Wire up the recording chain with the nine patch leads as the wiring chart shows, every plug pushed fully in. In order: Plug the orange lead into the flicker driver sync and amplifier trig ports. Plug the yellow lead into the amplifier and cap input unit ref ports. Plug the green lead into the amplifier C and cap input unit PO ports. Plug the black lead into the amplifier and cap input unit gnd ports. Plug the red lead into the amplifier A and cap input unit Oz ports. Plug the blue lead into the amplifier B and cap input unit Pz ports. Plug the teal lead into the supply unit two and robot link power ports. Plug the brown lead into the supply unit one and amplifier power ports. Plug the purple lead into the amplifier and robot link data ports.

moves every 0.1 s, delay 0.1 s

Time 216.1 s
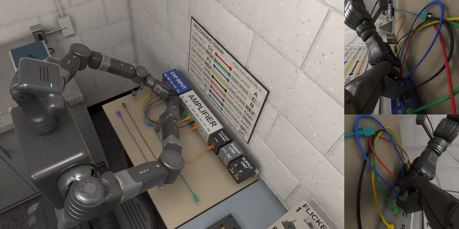C553 R511793476561569539451494587000t515536624i519558626m507545563r490543556l478542551e497735363 L501793494566569531450508586000t514464624i517442626m507455563r490457556l478458551e394720493

Rt500497499i499501499 L499498498t500502500i499498499
Rt500497500i499502499 Lt500503500i499497499
Li500497500
Ri499501500 Li500499500m500501503r500501502l500501501
Lt501501500m500500504r500500504l501502505
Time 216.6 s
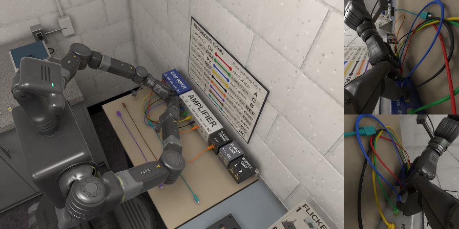C553 R512793476562569539452494587005t513533623i517561625m507545563r490543556l478542551e497736362 L501793494566569532450508586005t514467624i516439625m507455563r490457556l478458551e393720493

Lm500502506r500501504l500501504
Ri500499500e502492504 Lm499501507r500503504l500501503
Re505484507 Lr500503504l500500502
Re506479509 Lm500499503
Rt501500500i500501500m500500503r500499502l500499501e505479510 Lr500500502l501500502
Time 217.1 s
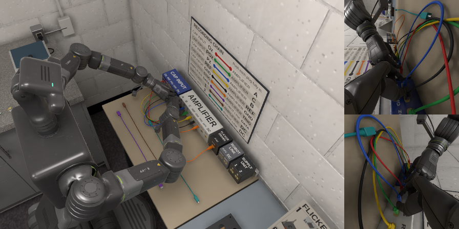C553 R511793476562569539452494587006t513532623i516562625m507545562r490543556l478542551e498733363 L500793494565569532450508586005t514468624i516438625m506457571r490460561l478460555e393720493

Rt501500501i500501500m500500504r500500503l500500503e503479510
Rr500500503l500500503e501480511 Lt501500501m500500501r500499501
Ri500499500m500501503r500500503e500480511 Ll500500501
Rm500501503l500500502e499481512
Rm500500502r500497504e498483511 Lt501501500
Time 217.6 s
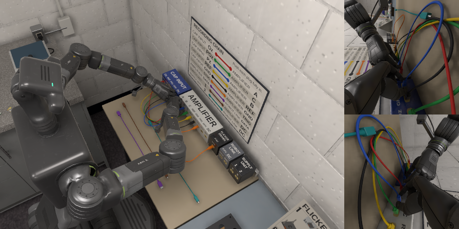C553 R511793476562568539452494587006t514532624i516563625m507545566r490543559l478541554e500723368 L500793494565569532450508586005t515468624i516438625m507457573r490460564l479460558e393720493

Rm500500502r500498503l501498503
Rm499500502r500499503l501498503
Rr500500502 Lt500501500
Rm500500502r500500502
Rm500500502l500500501
hold
R499493496500503499500 L499493497500497500500
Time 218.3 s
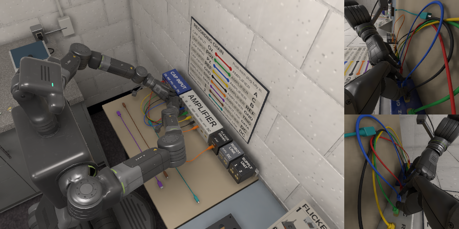C553 R511793476562569539452494587006t514532624i516561625m506545571r490540565l479539558e500719370 L500793494565569532450508586005t515468624i516438625m507457573r490460565l478460558e393720493

R499487492500506499500t501500500m500499501e506496495 L499487494500494500500
R500484484500511500500e511501486 L498483489500490500500r500500501
R501485476500514501500t500498500i499502500m500499501e513509480 L497484485500486500500l501500501
R502488468501516500500t500496500i499503500m500499501r500500501e513509478 L497487480500484500500m500500501
R503492465501516500500 L496491478500484500500
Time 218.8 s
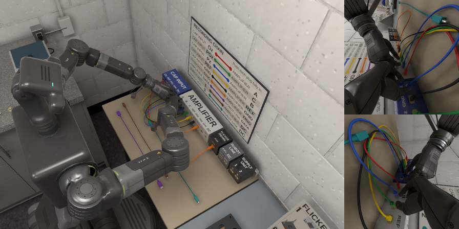C553 R512789472566569532461495592006t515532624i516562626m506544573r490540565l478539559e504719365 L500789492562569538442508581006t515468624i516438625m507457573r490460565l478460558e391715495

R504495461500516500500m500500501 L495495476500484500500
R505498458500516500500l500500501 L494498475500484500500e511498499
R505499455500517500500i500501500 L494499474500484500500
R505500452500517500500 L495498472500484500500
R505499449500517500500e509504476 L494499470500484501500
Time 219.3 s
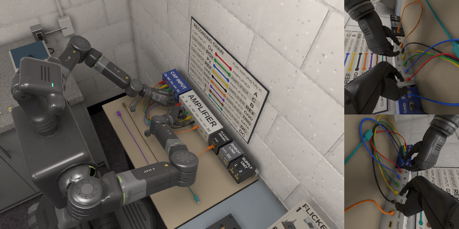C553 R514786450572569511491493599011t515529624i515564626m506544574r490540566l478539560e510722353 L497786481548569555420509559006t515468624i516438625m507457574r490460566l479460559e394712495

R506499448500516500500e509503475 L493499469500484501500
R506499447500516500500e508503474 L493498470501484500500
R506500446500517500500e506505473 L493499470501484500500
R506499445500517500500e505505472 L494498469500483500500
R507500446500516500500e505504471 L494499469500484501500
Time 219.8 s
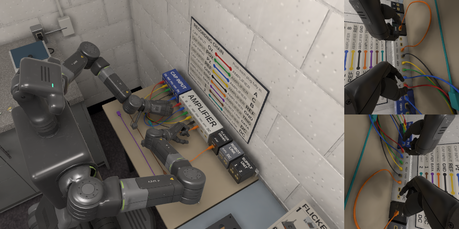C553 R517786423572569491519493598011t515528624i515565625m506544574r490540566l478539560e514724339 L493786466530569565407508535006t515468624i516438625m507457574r490460566l479460559e404719492

R507500446499516500500e504504471 L494499469500484501500
R507500446499517500500e503504472 L493499470501484500500
R506499447500517500500e501504472 L494499470501483500500
R506500449500517500500e500504472 L494499472500483500500
R506499452500517500500e499503473 L495498473500484500500
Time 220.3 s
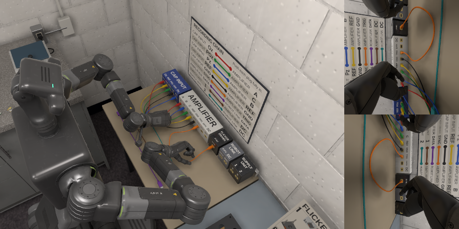C553 R521786396566570472546493589011t515528624i515565625m506544574r490540566l478539560e516726324 L490786451511570571401508507006t515468624i516438625m507457574r490460566l479460559e419729482

R506500454500517500500e499502475 L494499475500484501500
R505502458500516500500 L495499477501484501500
R505505461499516500500 L495501478500484500500e522516471
R504508467499515500500 L496503480500485500500e529498475
R504512471500515500500 L498504481499487500500e548464477
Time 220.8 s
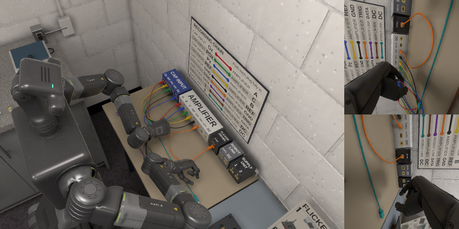C553 R524787373555570455569492572011t515528624i515565625m506544574r490540566l478539560e515728311 L487786439490570570402507479006t515468624i516438625m507457574r490460566l479460559e431738468

R503514478500514500500 L498503489501487500500e551450477
R503516484500513500500 L498503496501486500500e535465479
R501514491500511500500 L498504498500487501500e519484484
R500509495500507500500 L499503498499492500500e509494490
R499504498500504500500 L499501499500496500500
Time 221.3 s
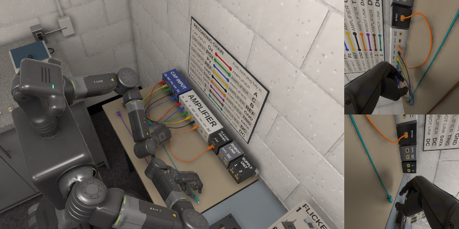C553 R525795361543570443584493554011t515528624i515565625m506544574r490540566l478539560e513733308 L485789433474570566410507457006t515468624i516438625m507457574r490460566l479460559e449724458

hold
hold
hold
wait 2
R498498501 L497499501
R498498502 L497500502
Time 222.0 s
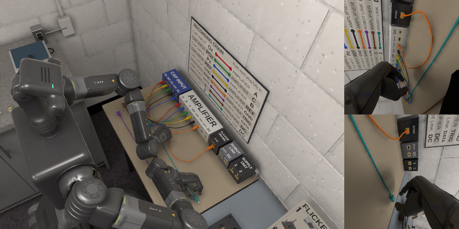C553 R525796361541571442586493551011t515528624i515565625m506544574r490540566l478539560e512734309 L485790433472570565411507454006t515468624i516438625m507457574r490460566l479460559e450724456

hold
hold
hold
R498507501
R498515501
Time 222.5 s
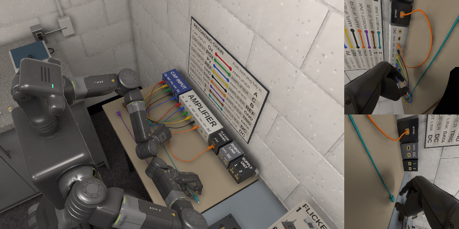C553 R525796361541571442586493551011t515528624i515565625m506544574r490540566l478539560e512734309 L485790433472570565411507454006t515468624i516438625m507457574r490460566l479460559e450724457

R498516501
R498511501500501500500
R498505500
R499502500500500500500
hold
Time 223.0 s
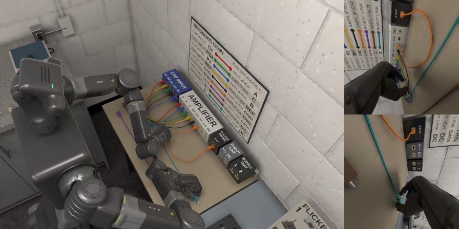C553 R525802362540570442586493550010t513529624i515565625m506544574r490540566l478539560e511737311 L485790433472570565411507454006t515468624i516438625m507457574r490460566l479460559e450724457

Rt502505500i500495500
hold
Ri500494500
Rt503505500i501494500
Rt503505500i501494500
Rt502505500i501493499
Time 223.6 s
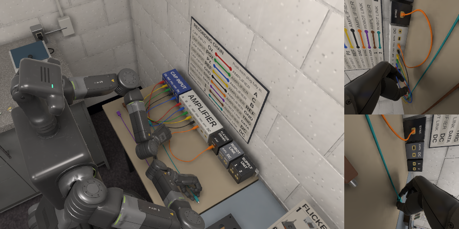C553 R525802362540570442586493551004t513533624i516559626m506544574r490540566l478539560e511737310 L485790433472570565411507454006t515468624i516438625m507457574r490460566l479460559e450724457

Rt503502500i501495499
Rt503508498i502490497m500500499r500500499l501500499
Rt504514495i503484494m500500497r500500497l501500497
Rt504518494i504480492
R498501499t503516494i503481492m500500497r500500497l501500497
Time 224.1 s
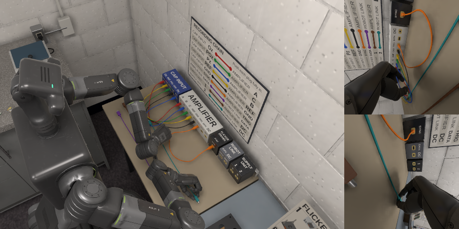C553 R525802362541570442586493551001t513535624i516557626m506544573r490540565l479539559e511737310 L485790433472570565411507454006t515468624i516438625m507457574r490460566l479460559e450724457

Rt502517494i502480492m500500497r500500497l500500498
Rt503517494m500500497r500500497l500500498
Rm500500497r500500497l500500498
hold
Rt505517494m500500497r500501497l500501498 Lt500501500i499499500
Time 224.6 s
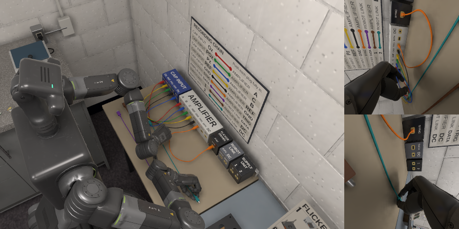C553 R525801362541570442586492551000t513535624i517556626m506544569r490540561l479540555e511737310 L485790433472570565411507454006t515468624i516438625m507457574r490460566l479460559e450724457

R499492497500498501500 L499500500t500503500i499497500
R500478493500496501500m500500497l500501498e507484487 L499502500
R506466480500494500500i501482493m500501497r499501498l500501498 L499504500
R510464467500492500500t504511497i500487495 L499505500
R513466456499491500500t504510497i500489496l500501499 L499506500
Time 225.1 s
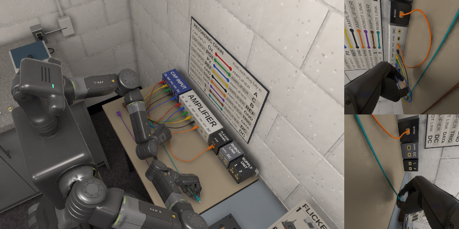C553 R526796360543571443584493554000t513535624i518556626m506544564r490541558l479541552e513731305 L485791433472570565411507454010t515471624i515436625m507457574r490460566l479460559e450724457

R515466453499490500500t504508498i501490497r500501499 L499506500
R512469461500490500500t502509498r500501500e485462442 L499507500
R507473474500491500500t501511497i501489496 L498506501
R502482488500494500500r500501500 L498506501
R501489494500496500500t501510497i501491497 L499505502
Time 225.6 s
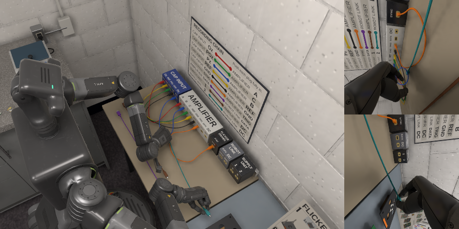C553 R533779339552570452573493568002t515534625i516556626m506545563r490542556l478542551e508714276 L485794433472570565411507454010t515471624i515435625m507457574r490460566l479460559e449726456

R500495498m500500501 L499503501
R500497499
Rl500500501
hold
hold
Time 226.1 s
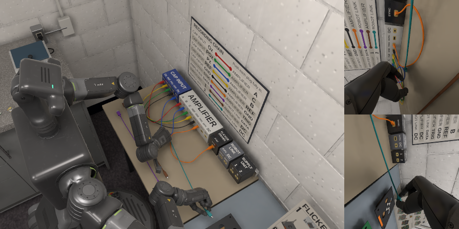C553 R533776338553571454571493570001t515535625i516557626m506545563r490543556l478542551e506711272 L485796433472570565411507454010t515471624i515435625m507457574r490460566l479460559e449727456

R495500502 L499495502t500499500i500501500
R491501504 L498491503500501500500
R487501507 L496489508i500501500e499489509
R485501508 L493490513499501500500t500499500
R483502509 L491492518499501500500
